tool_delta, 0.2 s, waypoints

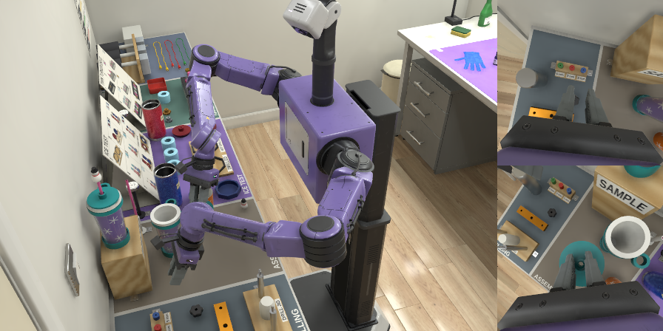R -216 1001 1093, -20 91 -37, -87 2 50, 21. L -262 1035 854, -40 91 -12, -28 0 96, 24. Base. Camera 2019, -4 62 79, 100 6 0

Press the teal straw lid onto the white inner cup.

R520556496491500519479 L500500500 B500500500
